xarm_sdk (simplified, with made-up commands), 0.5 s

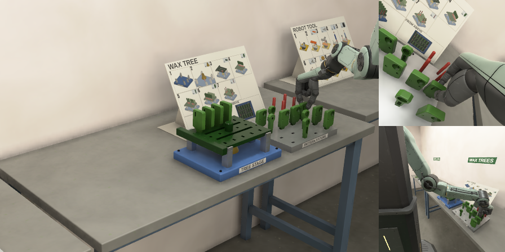R 23 -638 71, 2 -4 -100, 41 -91 5, 3, tips 20 39 148, 22 71 150, 8 52 90, -14 48 79. Base. Camera 1071 1332 863, -26 -89 -38, -96 28 2
arm.set_servo_cartesian([22.5, -638.2, 71.0, 177.2, 0.0, 24.5])
arm.set_gripper_position(25)
arm.move_thumb(19.8, 39.2, 148.3)
arm.move_index(21.6, 71.2, 150.3)
arm.move_middle(8.0, 52.2, 89.8)
arm.move_ring(-13.6, 48.4, 79.4)
base.move(0.0, 0.0, 0.0)

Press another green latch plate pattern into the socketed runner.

arm.set_servo_cartesian([22.7, -638.3, 88.5, 177.2, 0.0, 24.5])
arm.set_gripper_position(0)
arm.move_thumb(20.7, 49.6, 146.1)
arm.move_index(23.3, 61.2, 147.5)
arm.move_middle(8.1, 52.4, 83.5)
arm.move_ring(-13.6, 48.4, 74.6)
base.move(-0.2, 0.0, 0.0)
